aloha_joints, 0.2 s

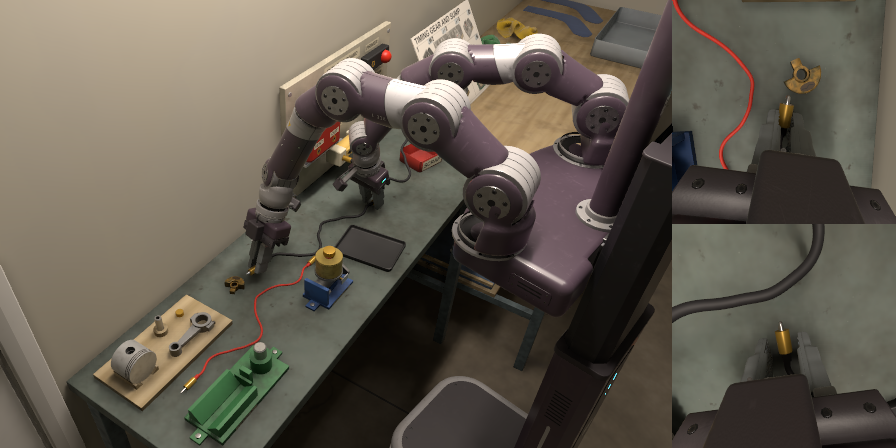R joints -28 63 24 59 -21 42 135, 486 -22 15, 1 -27 -96, -100 -1 0, 30. L joints 14 55 23 77 -45 27 115, 492 369 43, 2 33 -94, 100 -4 0, 13. Torso joints 820. Base. Camera -262 957 959, 51 -57 -64, -73 -68 3
[0.241, 0.961, 0.393, 1.347, -0.793, 0.465, 2.016, 0.14, -0.494, 1.101, 0.422, 1.037, -0.371, 0.741, 2.349, 0.32, 0.820, 0.000, 0.000, 0.000]

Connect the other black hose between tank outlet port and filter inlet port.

[0.241, 0.964, 0.390, 1.345, -0.789, 0.468, 2.011, 0.00, -0.495, 1.115, 0.419, 1.027, -0.371, 0.742, 2.348, 0.00, 0.820, 0.000, 0.000, 0.001]
